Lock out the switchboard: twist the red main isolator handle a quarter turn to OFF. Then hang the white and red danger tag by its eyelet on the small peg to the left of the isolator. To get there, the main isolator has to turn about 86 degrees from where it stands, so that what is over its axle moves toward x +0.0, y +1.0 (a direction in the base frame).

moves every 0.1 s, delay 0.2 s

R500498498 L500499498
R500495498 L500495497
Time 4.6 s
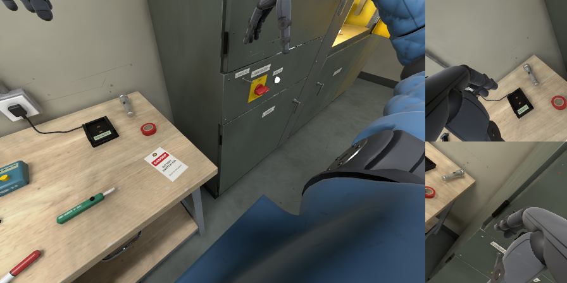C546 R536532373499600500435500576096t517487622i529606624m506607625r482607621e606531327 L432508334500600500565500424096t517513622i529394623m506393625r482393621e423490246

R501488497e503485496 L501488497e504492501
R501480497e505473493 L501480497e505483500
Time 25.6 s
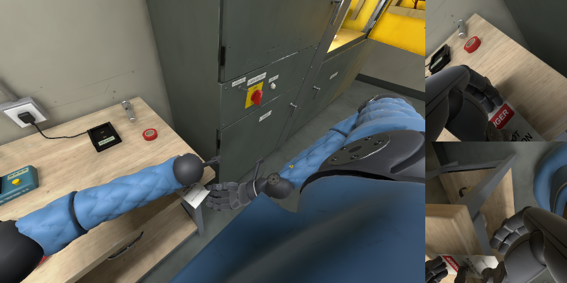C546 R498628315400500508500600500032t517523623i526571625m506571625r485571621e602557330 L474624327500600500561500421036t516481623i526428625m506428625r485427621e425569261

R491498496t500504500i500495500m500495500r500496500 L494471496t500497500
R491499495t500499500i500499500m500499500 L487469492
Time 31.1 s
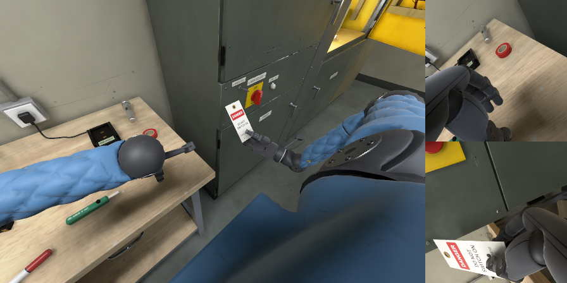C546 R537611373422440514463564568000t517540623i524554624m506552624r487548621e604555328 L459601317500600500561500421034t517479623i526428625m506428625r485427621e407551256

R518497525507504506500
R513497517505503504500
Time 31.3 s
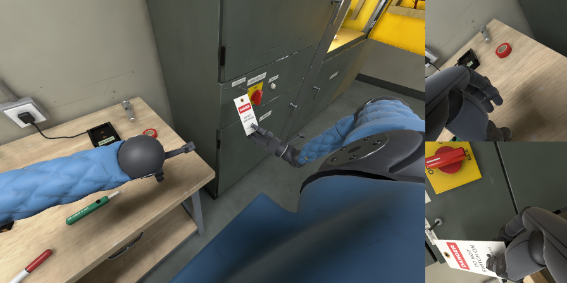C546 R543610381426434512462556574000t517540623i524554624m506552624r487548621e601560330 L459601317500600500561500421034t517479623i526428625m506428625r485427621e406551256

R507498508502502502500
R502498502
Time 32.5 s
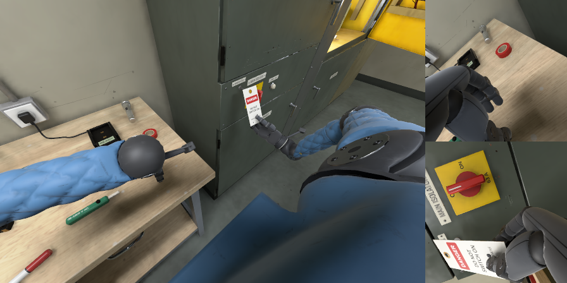C546 R548609392431428510462547580000t517540623i524554624m506552624r487548621e596566331 L459601317500600500561500421034t517479623i526428625m506428625r485427621e406551256

R493499506
R493500506
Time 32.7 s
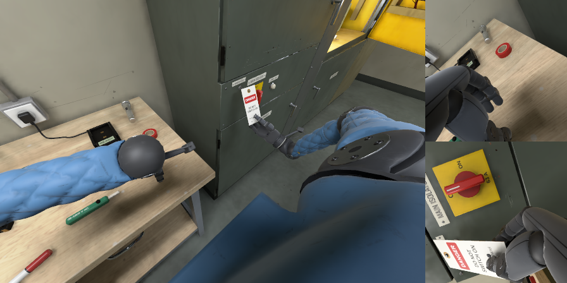C546 R547609394431428510462547580000t516540623i524554624m506552624r487548621e595567331 L459601317500600500561500421034t517479623i526428625m506428625r485427621e407551256

R494500506
R495499504
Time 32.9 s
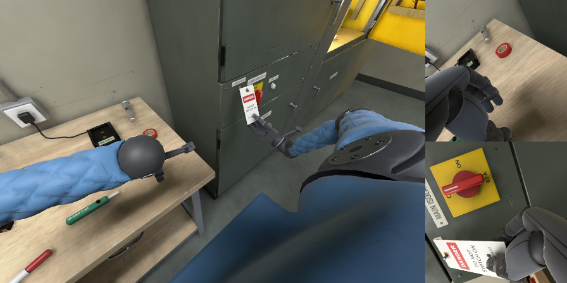C546 R545610396431428510462547580000t516540623i524554624m506552624r487548621e594568332 L459601317500600500561500421034t517479623i526428625m506428625r485427621e407551256

R496499502
R498499501
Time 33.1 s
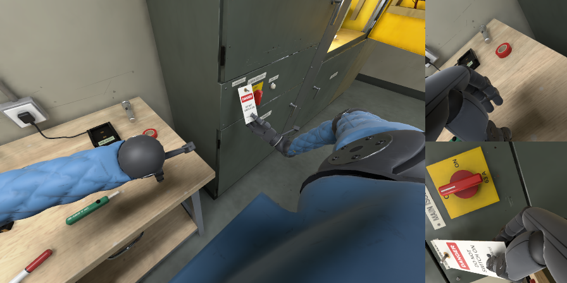C546 R544610397431428510462547580000t516540623i524554624m506552624r487548621e593569332 L459601317500600500561500421034t517479623i526428625m506428625r485427621e407551256

hold
hold
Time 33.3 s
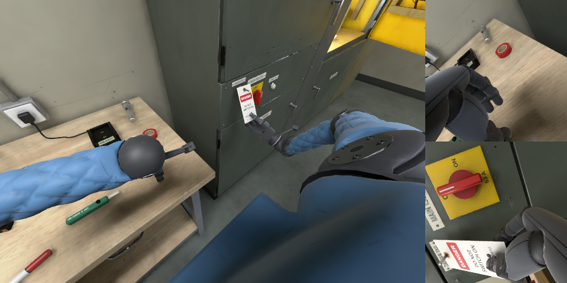C546 R543610398431428510462547580000t516540623i524554624m506552624r487548621e593570332 L459601317500600500561500421034t517479623i526428625m506428625r485427621e407551256

hold
hold
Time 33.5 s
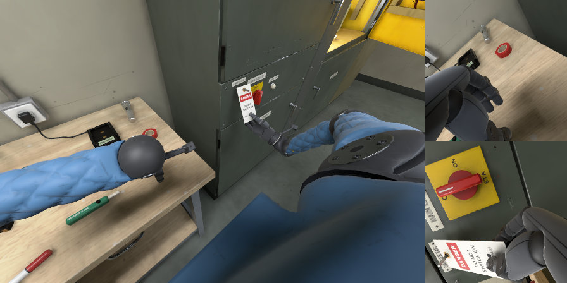C546 R543610398431428510462547580000t516540623i524554624m506552624r487548621e592570332 L459601317500600500561500421034t517479623i526428625m506428625r485427621e407551256

hold
R500497498
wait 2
R500498498
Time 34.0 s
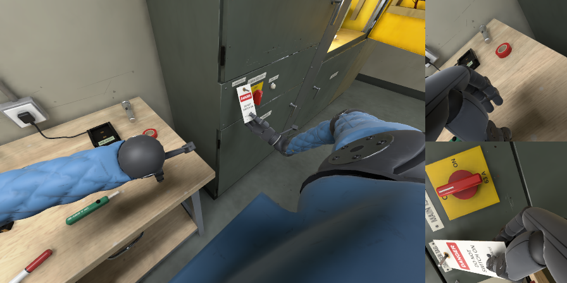C546 R543610398431428510462547580000t516540623i524554624m506552624r487548621e592570332 L459601317500600500561500421034t517479623i526428625m506428625r485427621e407551256

hold
Rt500508497i500495498
Rt500503499i500498500m500499500r500499500
Rt500499500i500501500m500501500r500501500
Rt500499500i500502500m500502500r500502500
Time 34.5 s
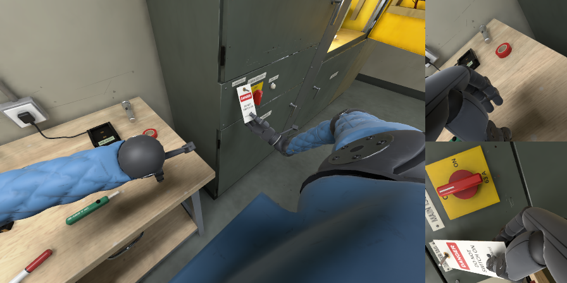C546 R543610398431428510462547580000t516539623i524553624m506552624r487548621e593570332 L459601317500600500561500421034t517479623i526428625m506428625r485427621e407551256

Rt500499500i500502500m500503500r500503500
Rt500498500i500503500m500503500r500503500
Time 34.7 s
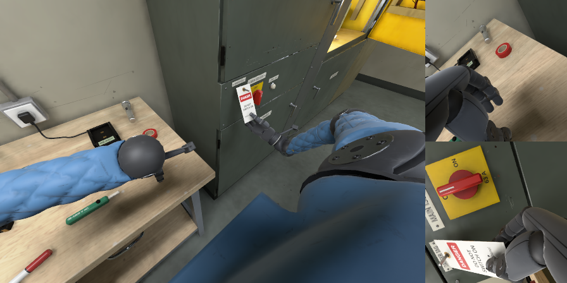C546 R543610398431428510462547580000t516538623i524554625m506552624r487549621e593570332 L459601317500600500561500421034t517479623i526428625m506428625r485427621e407551256

Rt500494500i501505500m500507500r499507500
Rt500494500i501506500m500509500r499513500
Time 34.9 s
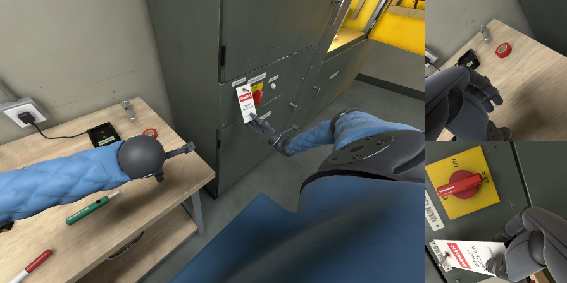C546 R543610398431428510462547580001t516537623i524556625m506554624r487551621e593570332 L459601317500600500561500421034t517479623i526428625m506428625r485427621e407551256

Rm500507500r499511500
Ri500503500
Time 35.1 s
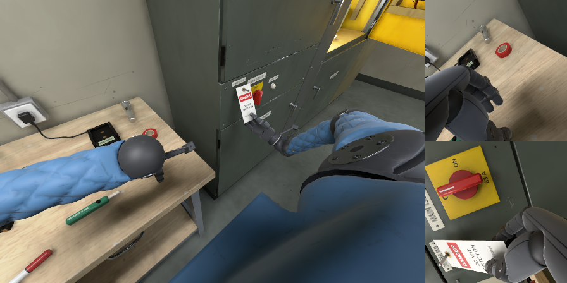C546 R543610398431428510462547580007t516534623i525559624m506558624r487554621e593570332 L459601317500600500561500421034t517479623i526428625m506428625r485427621e407551256

R500499498t500498500i500502500m500502500r500503500
R501503496t500493500i501507500m500506500r499506500
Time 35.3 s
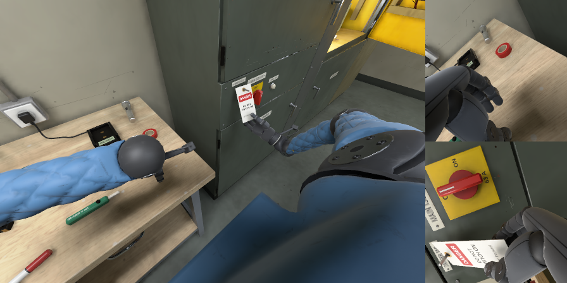C546 R543610398431428510462547580014t516532623i525562625m506562624r486563621e593570332 L459601317500600500561500421034t517479623i526428625m506428625r485427621e407551256

R503509493m500506500
R505515490
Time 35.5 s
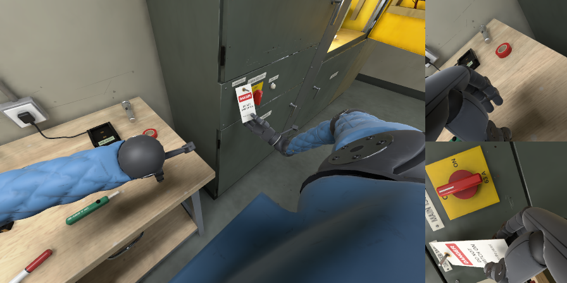C546 R543611398431428510462547580016t516531623i525563625m506564624r486564621e593570332 L459601317500600500561500421034t517479623i526428625m506428625r485427621e407551256

R508518486
R513515480
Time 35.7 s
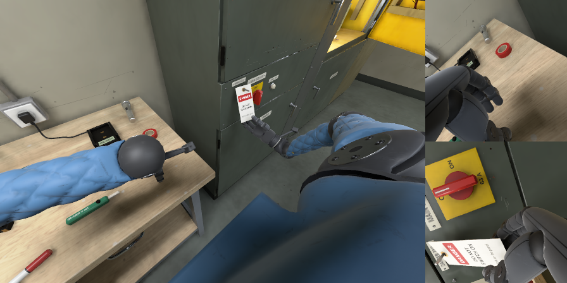C546 R544613396431428510462547580026t516526623i525568625m506568624r486568621e592571332 L459601317500600500561500421034t517479623i526428625m506428625r485427621e407551256

R519509475t501497500i500502500m500502500r500503500
R522502472t501492500i501508500m500508500r499508500
